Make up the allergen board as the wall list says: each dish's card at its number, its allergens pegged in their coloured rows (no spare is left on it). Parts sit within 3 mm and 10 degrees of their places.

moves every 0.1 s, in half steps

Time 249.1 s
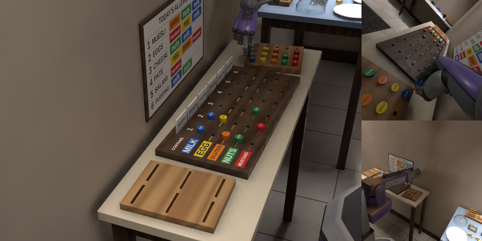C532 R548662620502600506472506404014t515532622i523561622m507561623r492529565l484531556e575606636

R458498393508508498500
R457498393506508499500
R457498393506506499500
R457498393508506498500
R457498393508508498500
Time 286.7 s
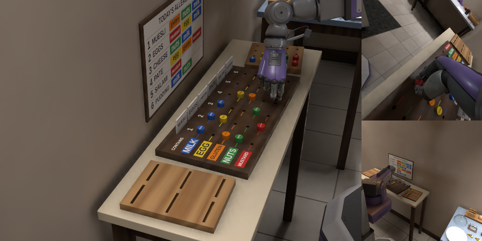C532 R562667556505597524482524405013t515532622i524560622m506561623r492529564l483531557e586607575

hold
hold
hold
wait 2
R500504500500506502500
R500506498501510504500
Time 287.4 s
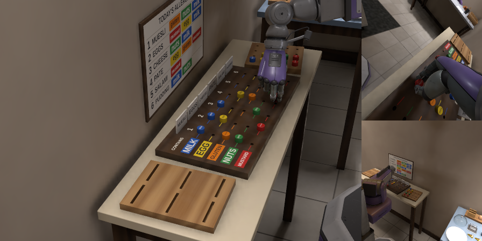C532 R562668556504597524480524405013t515532622i524560622m506561623r492529564l483531557e586608575

R501506496
R501504496
R501504498
R501502498498500500500
R502502500494500501500
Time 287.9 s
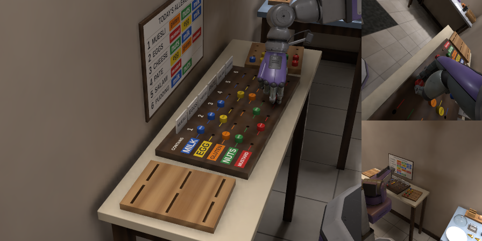C532 R562669555504597523478524405013t515532622i524560622m506561622r492529564l483531557e587609574

R500502502490500502500
R502504508482500502500
R503506512474500504500
R503510514470502505500
R503508514473502507500
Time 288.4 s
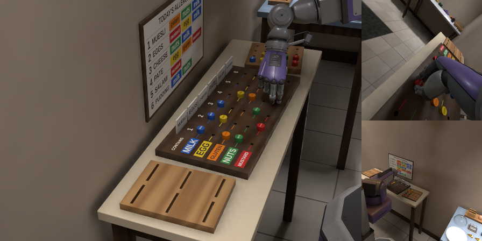C532 R562670557501600507477507403013t515532622i524559622m506560622r492529564l483531557e589612582

R502508510481500505500
R501506506
R500504502496500501500
hold
hold
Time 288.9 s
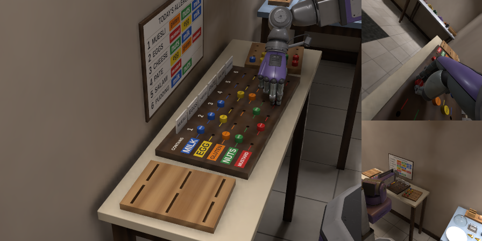C532 R562671557499600500477500403013t515532622i524559622m506560622r492529564l483531557e590615586

R502498501t500510497i499494498m500496498r500500499
Rt500503499i500498499m500499499l500500501
Rt500499500i500501500m500501500r499500500l499500500
R500498502r499500500l501500500
Rt500499500i500501500m500501500r500501500l501500500
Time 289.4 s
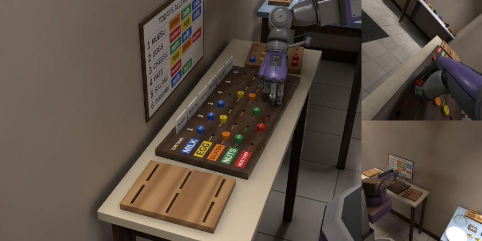C532 R562671557499600500477500403016t515530622i524561622m506562623r492529565l483531556e590615586

Ri500501500m500501500r501500500l501500500
R502494501t500497500i500503500m500503500
R503486503t500493499i500508500m500507500r500500503l500500504
R503474505t500491500i500512501m500510500r499499506l500500505
R505464511500498500500m500509500r499501510l500501510
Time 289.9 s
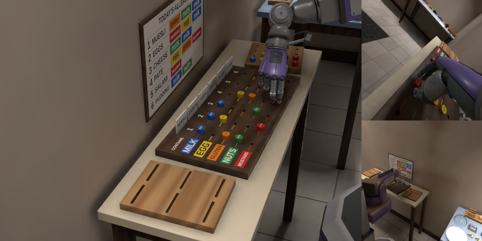C532 R563668558499600500477500403033t515523622i524571623m506571623r492529569l483531560e590613586

R512464532500496500500l500500506
R521472554500494498500t500499500r500502505l500500503
R534484580500492498500r500501503l500501502
R540492597500490500500m501500500r500501503l500502505
R543498609500490500500
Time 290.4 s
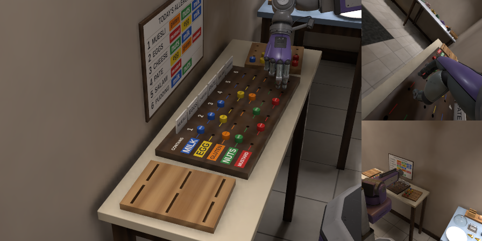C532 R569664574499600499482499402038t515521622i524574623m506574623r492531577l482532568e594609597

R543498611500490500500
R543500611502490500500
R544500613502490500500l500500501
R543500611501490498500
R543498611501488498500
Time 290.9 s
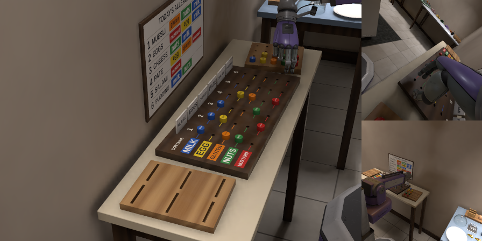C532 R579664600499600499490499400038t515521622i524574623m507574623r492531579l482532570e601609618

R543498611502488500500
R544500613502488500500l500500501
R543500609502490500500
R539502600501490498500
R532506581501492498500
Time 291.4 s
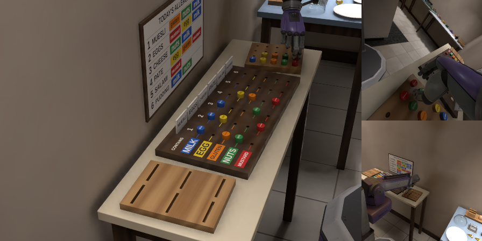C532 R588664623499600499498499400038t515521622i524574623m507574623r492531579l482532570e606609639

R523514562502494500500
R516516539502496500500
R510514522
R504508509
hold
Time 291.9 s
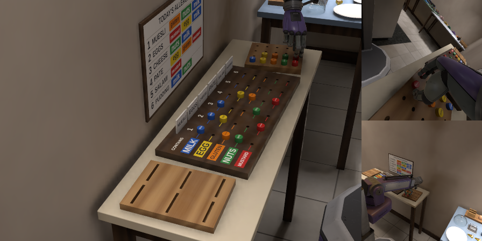C532 R591667632500600499501499400038t515521622i524574623m507574623r492531579l482532570e608611646

hold
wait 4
R502504500t500504500i500495500m500497500
R502510500t500505500i500493500m500496500
R502518500502498500500t500505500i500493500m500496500
R500522502t500505500i500493500m500496500
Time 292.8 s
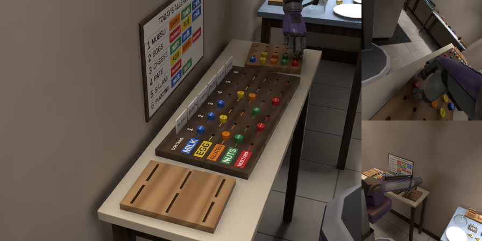C532 R592669632500600500502500400029t515525622i524568623m507571623r492531579l482532570e608613646

R500518502t500504500i500493499m500496500
R500510500t500504500i500493499m500496500
R502504500t500504500m500496500
Rt500505500i499500500m500496500
Rt500505500i499503500m500496500
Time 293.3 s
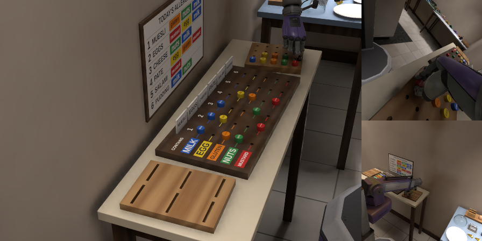C532 R592671632500600501502501400018t515530622i524561623m507565623r492531579l482532570e607615646

Rt500506499m500496500
Rt500500499m500495500
Rt501505498i500496499m499498499r500500499
Rt501510497i500493499m499496498r500499496l501499497
Rt501516495i499492498m499495497l501499496
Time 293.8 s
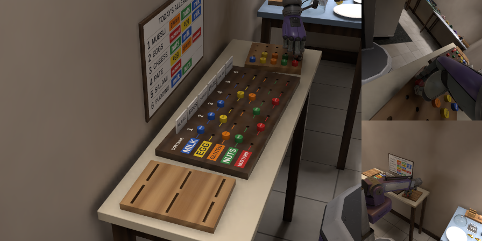C532 R592672632500600501502501400015t515532622i524561623m506562623r492531578l482532570e607615646

Rr500499496l502499496
Rt501513495m500494497r500499496l502499496
Rt501511497m500495498r500499496l501499496
Rt501508497i499495499m500496498r500499496l501499496
Rr500499496l501499496
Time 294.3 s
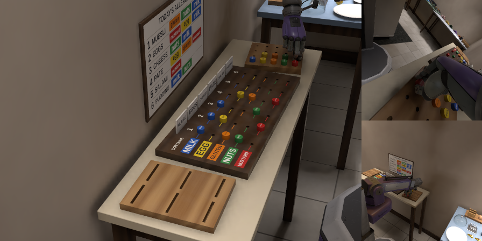C532 R592672632500600501502501400014t515533622i524561623m506563622r492529572l484530562e607615646

Rr500499496
Rr500499496l500500498
Rm500496499r500499496
hold
Rt500509498r500500496l500501499
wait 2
R500496500
R500488500
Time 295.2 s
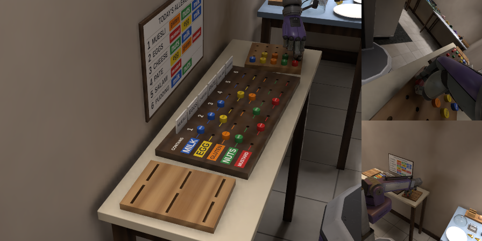C532 R592671632500600501502501400014t514533622i523561622m506563622r492528566l483531557e607615646

R500474500
R500460500
R498456490498502500500
R492460477496504501500
R484472450494504499500t501509497r500501498l500500499
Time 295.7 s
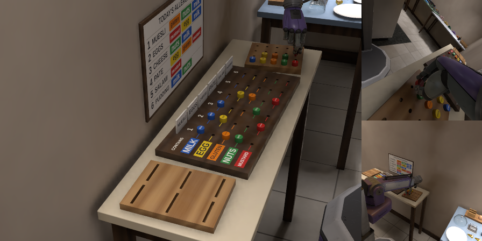C532 R591663630500600500501500400014t514533622i523560622m506563622r492528566l483531557e607609644

R474484428490506500500
R466494410488510501500
R461498400486512501500t501511496m500495498r499500498
R460500394486512501500t502512496i499494499m500494498
R462500394484512502500t502513495m500493497
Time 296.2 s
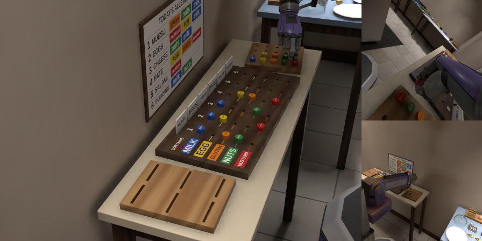C532 R584661611500600492495492400013t514533622i523560622m506563622r492529564l483531556e603609631

R462500394484512502500
R462500396484512502500
R463500400486510503500m500494498
R465500408486510503500
R471500425488508503500
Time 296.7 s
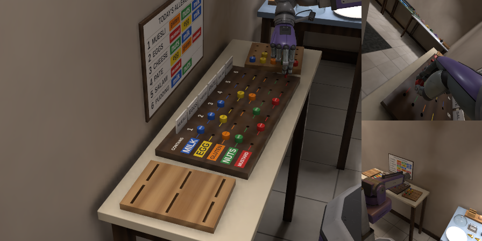C532 R574662584498598481486481403013t514533622i523560622m506562622r492529564l483531556e599612615

R480502441490508502500
R487512464
R493522481
R499526494t501511497i499495499m500495498
R502522500t501508497i499496499m500496498
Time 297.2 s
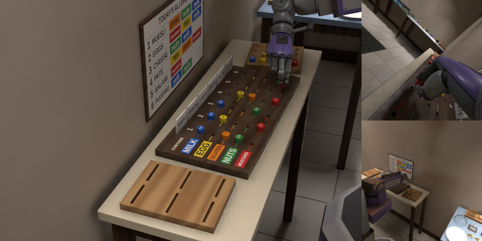C532 R570665575496597477483477404013t514533622i523560622m506562622r492528564l483531556e597616609

R502514501
Rt501509497
hold
hold
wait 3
R503504503498500499500
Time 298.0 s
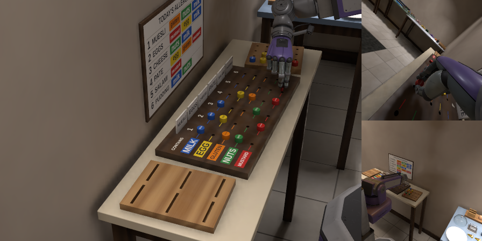C532 R570667575496597477483476404014t514532622i523560622m506562622r492528564l483531556e597618609

R503506505
R503506505498500499500
R503504505
hold
R503502505
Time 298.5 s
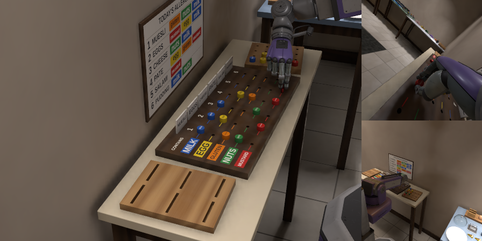C532 R571669576497597476482475405014t514532622i523560622m506562622r492528564l483531556e597619610

R501502504502500500500
R500502500508500498500
R501502494518500498500
R500504492526500496500
R500506490530500495500
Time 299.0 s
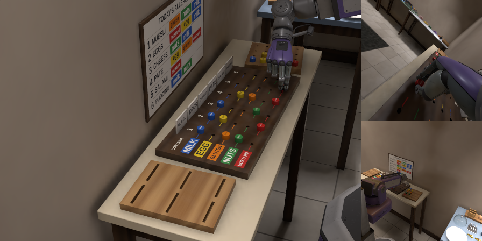C532 R571670576499599485482485403014t514533622i523560622m506562622r492528564l483531556e596617606

R498508490528500495500
R500508492518500498500
R501506496510500500500
hold
hold
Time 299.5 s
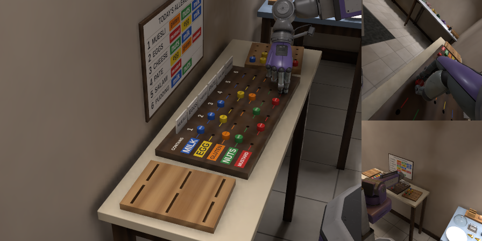C532 R570671574501600499482499402014t514533622i523560622m506562622r492528564l483531556e595615600

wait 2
R500498502t501505499i500498500m500498500
Rt500501500i500501500m500501500r500500499
Rt500499500r500499500
R502498501r499500500
Rt500499500i500501500m500501500r500501500
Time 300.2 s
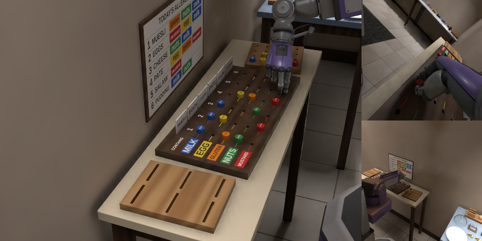C532 R570671574501600499482499402017t514531622i523561623m506564622r492528564l483531556e595615600

Rt500499500r500501500
R500494502t500495500i500506500m500505500l500500501
R500486502t501492500i500510500m500509500r500501506l500501505
R501474504t501491500i500511500m500510500l500499507
R498466511i500508500m500506501l500501507
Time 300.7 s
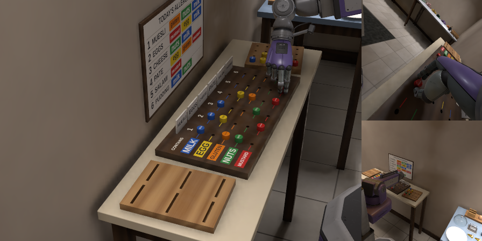C532 R570670575501600499482499402029t514525622i523569624m507571622r492529567l482531559e595613600

R492466533500502500500m500502500r500500506l500500506
R483472558t500499500i500501499r500500505l500502507
R477484584500504500500r499500505
R471494602r499501503l500501505
R468498613500504500500l500501502
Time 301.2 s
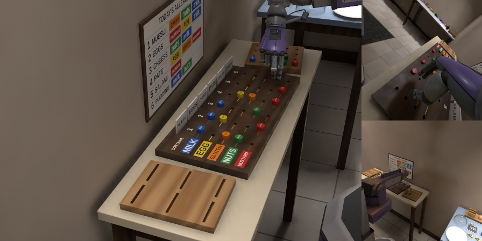C532 R567664586501600499480499402038t515521622i523574623m507574623r492530576l482532568e592609612

R466498615r500501501l500501502
R468498615502504501500
R468500613502504501500
R469500610
R471502602502502500500
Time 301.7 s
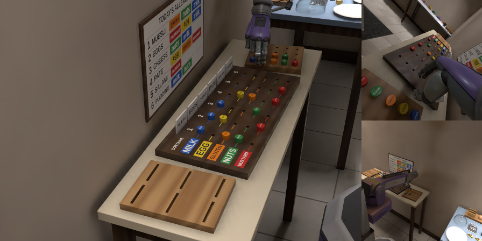C532 R558664616500600499477499403038t515521622i523574623m507574622r491531578l481533570e583610635

R477506584502502501500
R483512564
R491514539
R496512519500502500500
R499508506
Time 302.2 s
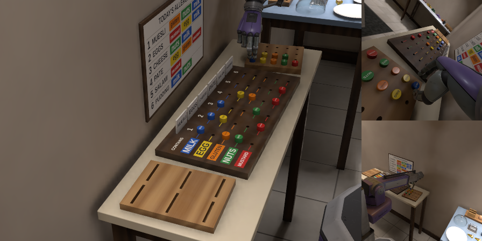C532 R554667630500600499476499403038t515521622i523574623m507574622r491531578l481533570e579612646

hold
hold
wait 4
R502502501t500504500i500497500m500497500
R503508503502500500500t500505500i500496500m500496500
R503516503t500505500i500496500
